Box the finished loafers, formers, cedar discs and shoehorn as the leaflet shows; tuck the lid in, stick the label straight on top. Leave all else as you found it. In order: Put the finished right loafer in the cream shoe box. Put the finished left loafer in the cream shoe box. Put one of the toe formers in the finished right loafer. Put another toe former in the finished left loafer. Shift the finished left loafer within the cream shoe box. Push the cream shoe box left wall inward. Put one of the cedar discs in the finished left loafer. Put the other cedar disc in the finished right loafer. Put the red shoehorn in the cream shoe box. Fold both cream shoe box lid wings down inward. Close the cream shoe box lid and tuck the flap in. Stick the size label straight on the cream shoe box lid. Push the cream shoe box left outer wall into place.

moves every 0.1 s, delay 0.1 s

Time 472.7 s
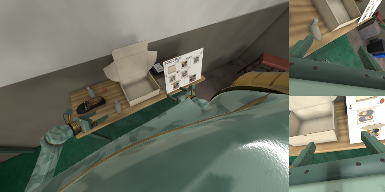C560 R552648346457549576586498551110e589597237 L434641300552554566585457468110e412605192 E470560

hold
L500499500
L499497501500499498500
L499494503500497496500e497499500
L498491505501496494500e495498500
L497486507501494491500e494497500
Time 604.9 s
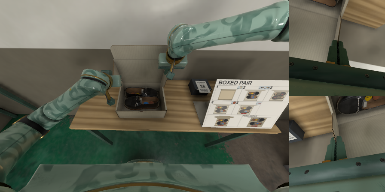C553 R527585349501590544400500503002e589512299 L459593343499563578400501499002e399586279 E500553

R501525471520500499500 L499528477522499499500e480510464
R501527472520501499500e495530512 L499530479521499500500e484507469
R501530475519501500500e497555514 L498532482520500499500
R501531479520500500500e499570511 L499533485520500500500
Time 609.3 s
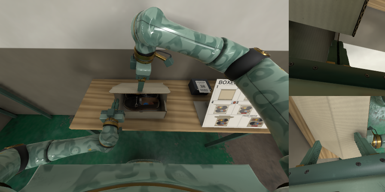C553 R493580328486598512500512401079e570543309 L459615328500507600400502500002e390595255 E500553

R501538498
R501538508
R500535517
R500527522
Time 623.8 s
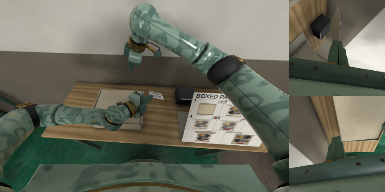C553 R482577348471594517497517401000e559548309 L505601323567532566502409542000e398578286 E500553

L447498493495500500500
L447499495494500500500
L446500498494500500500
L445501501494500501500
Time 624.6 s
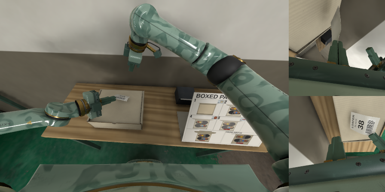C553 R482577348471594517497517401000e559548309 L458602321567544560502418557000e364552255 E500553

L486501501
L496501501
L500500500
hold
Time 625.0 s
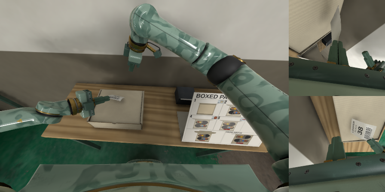C553 R482577348471594517497517401000e559548309 L453602322567545559502419559000e362547250 E500553

hold
hold
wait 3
R493511495498500501500 L501504502498497497500
R485523491497500502500 L501509504496494494500
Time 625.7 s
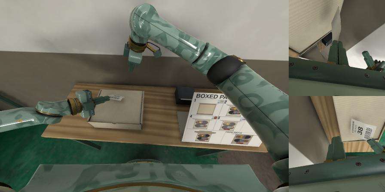C553 R481577348471594517497517401000e559548309 L453602322567545559502420559000e362547250 E500553

R480532489496500502500 L501511502496494493500
R477536487495500503500 L500511499497495495500
R476537486495500503500 L500510495498497497500
R476538486495501503500 L500510492
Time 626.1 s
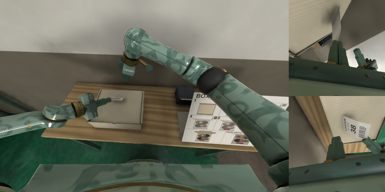C553 R472592343467594510496509400000e554556307 L453607322566543562490423563000e363553250 E500553

R476538486495501503500 L500511491
R478537487496500503500 L500511492
R484534491497500503500 L500512495
R491531495 L500512496e501505500
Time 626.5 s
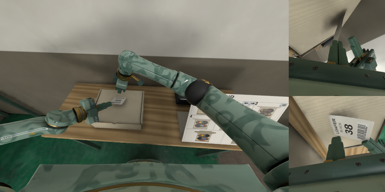C553 R462609337463593503496501400000e546566303 L453612319566542562489424564000e364556247 E500553

R496527498
R499521499500500500500 L500501500
R500512499
R501503500
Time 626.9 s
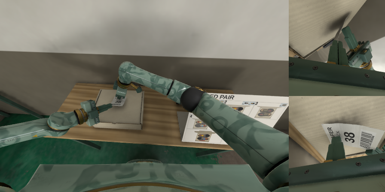C553 R460620336463593502496500400000e543572300 L453614318566542562489424563000e364558247 E500553

hold
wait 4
R500499500
hold
hold
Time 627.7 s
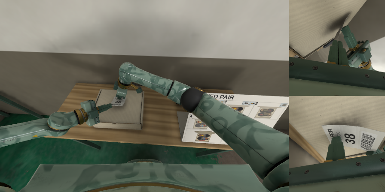C553 R460621337463593502495500400000e543573300 L453614318566542562489424564000e364558248 E500553

hold
R500502500
R500504500
R501504499
R501504499
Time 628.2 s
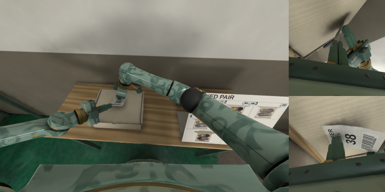C553 R460622337463593502495500400000e543573299 L453614318566542562489424564000e364558248 E500553

R500505499
R500505499
R500505500
R500499500 L500499500500500500500
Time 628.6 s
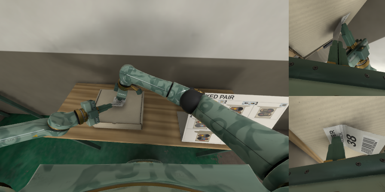C553 R460623336463593502496500400000e543574299 L453615318565542563489424564000e364558248 E500553

R501499500
L500499499
hold
hold
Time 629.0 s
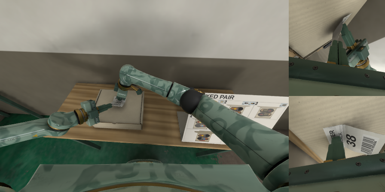C553 R460623336463593502496500400000e543574299 L453615318565543563489424564000e364558248 E500553

hold
R501502501
R501503501
R501504501
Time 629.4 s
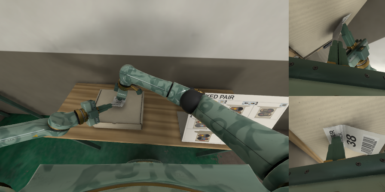C553 R460623336463593502496500400000e543574299 L453615318565543563489424564000e364558248 E500553

hold
hold
L500500500500500500500
hold
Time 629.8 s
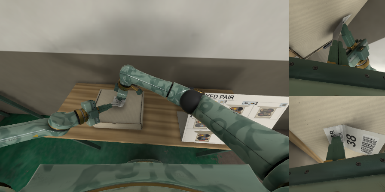C553 R460624336462593502496500400000e543574299 L453615319565543563489424564000e364558248 E500553

hold
hold
L500499500500500500512
hold
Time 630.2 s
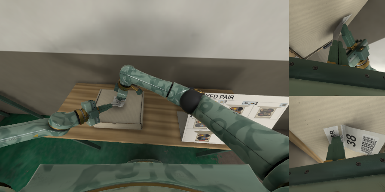C553 R460624336462593502496500400000e543574299 L453615319565543563489424564000e364558248 E500553

hold
hold
L500499499
R501502500 L500495494
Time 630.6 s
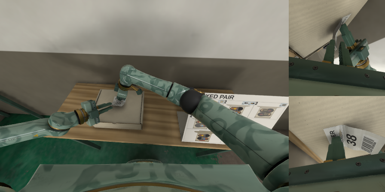C553 R460624337462593502496500400000e543574299 L453615319565543563489424564012e364558248 E500553

L500491487
L499490483
L499491483
L500494489
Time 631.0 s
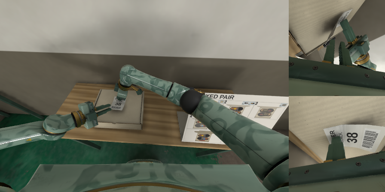C553 R460624337462593502496500400000e543574299 L452612314565543563489424564012e363555245 E500553

hold
hold
hold
L500499500
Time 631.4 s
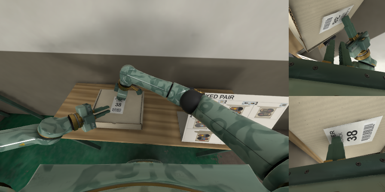C553 R460624336462593502496500400000e543574299 L452611311565543563489424564012e362553243 E500553

R501503500 L495498501500499502528
R501504500499501500500 L481495505499498506500
R500503500 L469493509498497510500
R498500498 L462492512497496511500
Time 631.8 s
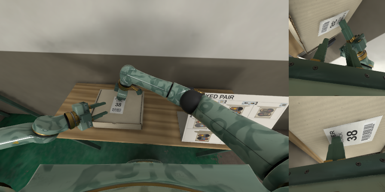C553 R460624337462592502495500400000e543574299 L446609313560548564492424564040e361550242 E500553

R497496496 L459493513496496512540
R496495491 L460496513494496511540
R498497487 L464500513493497508526
R500500485 L465502513492497507500
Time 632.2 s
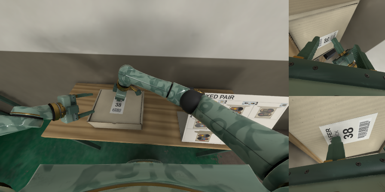C553 R459623334462593502495500400000e543574299 L429607318548562562501429570081e360540236 E500553

R500502485 L462509517488496508500
R499502486 L458517520484496507500
R499503491 L468527518484496505500
R500504497 L483536515486496505500
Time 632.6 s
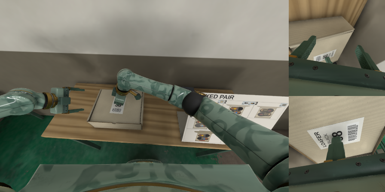C553 R458623328462593502495500400000e545576298 L412613326538577551504444583096e360540238 E500553

R500504500 L497541510489497504500
R500503500 L508541506493498503500
R500504500 L511536503495499503500e508519521
L509528502496499502500
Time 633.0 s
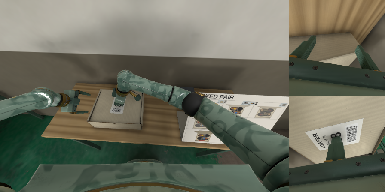C553 R458624328462593502495500400000e545577298 L412631330532586540504457590096e363551249 E500553

R500500498 L506516502
R500495495
R500495487
R500498480
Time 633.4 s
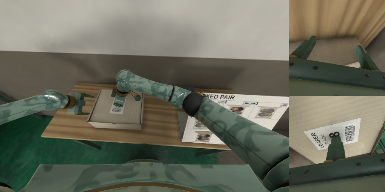C553 R458623326462593502495500400000e546577298 L414636330531587538504459591096e365555253 E500553

R499501480
R499501484
R500503491
R500504497
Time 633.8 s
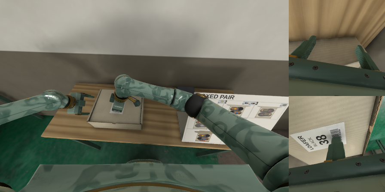C553 R458623318462593502495500400000e548579297 L414636330531587538504459591096e365555253 E500553

R500504499
R500503500
R500503500
hold
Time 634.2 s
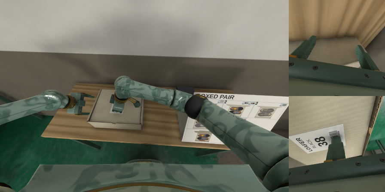C553 R458624318462593502495500400000e548579297 L414636330531587538504459591096e365555254 E500553

hold
hold
hold
L499500500
hold
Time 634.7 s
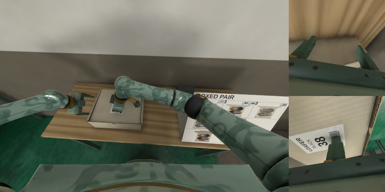C553 R458624318462593502495500400000e548579297 L414636330531587538504459591096e365555254 E500553

hold
hold
R501490500500500500540
R502476499500500500540 L501500500
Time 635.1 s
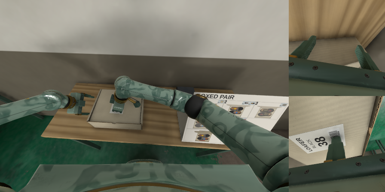C553 R458624318462593502495500400000e548579297 L413636330531587538504459591096e365555253 E500553

R505462498500500500540 L505499500
R510454496500500499521 L509499499
R516452496 L511500499
R523454496 L512500499
